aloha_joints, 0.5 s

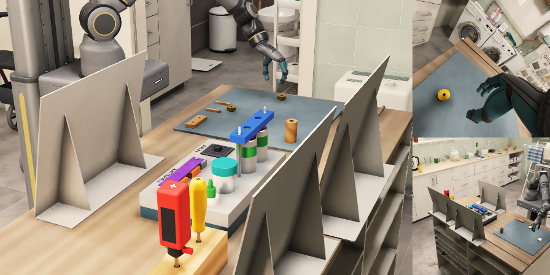R joints -49 43 -3 91 -51 39 99, 478 311 94, -1 0 -100, 97 -25 -1, 40, tips 13 13 105, 20 65 106, 5 65 105. Torso joints 583. Base. Camera 1119 -1451 689, -41 82 -39, 90 44 -1
[-0.849, 0.749, -0.061, 1.583, -0.889, 0.677, 1.734, 0.50, 0.013, 0.013, 0.105, 0.020, 0.065, 0.106, 0.005, 0.065, 0.105, 0.583, 0.000, 0.000, 0.000]

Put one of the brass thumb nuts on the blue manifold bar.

[-0.899, 1.013, -0.044, 1.280, -0.854, 0.756, 1.769, 0.50, 0.013, 0.012, 0.105, 0.019, 0.065, 0.106, 0.005, 0.065, 0.105, 0.583, 0.000, 0.000, 0.000]
